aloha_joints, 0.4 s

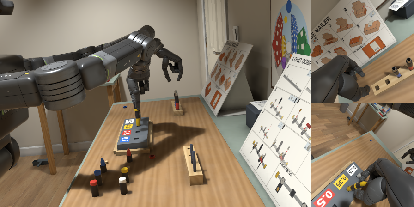R joints 98 17 -81 75 117 -75 -48, 495 36 120, 0 -1 -100, -25 97 -1, 11, tips 15 28 124, 15 65 126, 7 44 74, -10 40 66, -21 40 59. L joints 97 51 -74 74 72 -72 23, 644 355 139, 0 0 -100, -100 0 0, 13, tips 15 -27 125, 15 -67 125, 6 -43 74, -10 -40 66, -21 -39 60. Torso joints 230. Base. Camera 581 -996 371, -2 97 -24, 100 0 -10
[1.689, 0.885, -1.300, 1.292, 1.256, -1.251, 0.401, 0.14, 0.015, -0.027, 0.125, 0.015, -0.067, 0.125, 0.006, -0.043, 0.074, -0.010, -0.040, 0.066, -0.021, -0.039, 0.060, 1.716, 0.304, -1.411, 1.308, 2.033, -1.308, -0.834, 0.12, 0.015, 0.028, 0.124, 0.015, 0.065, 0.126, 0.007, 0.044, 0.074, -0.010, 0.040, 0.066, -0.021, 0.040, 0.059, 0.230, 0.000, 0.000, 0.000]

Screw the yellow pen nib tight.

[1.692, 0.885, -1.300, 1.296, 1.255, -1.254, 0.404, 0.13, 0.015, -0.027, 0.125, 0.015, -0.067, 0.125, 0.007, -0.044, 0.073, -0.010, -0.040, 0.066, -0.021, -0.039, 0.059, 1.710, 0.159, -1.383, 1.049, 2.136, -1.595, -1.296, 0.12, 0.015, 0.028, 0.124, 0.015, 0.065, 0.126, 0.006, 0.044, 0.073, -0.010, 0.040, 0.066, -0.022, 0.040, 0.059, 0.229, 0.000, 0.000, 0.000]
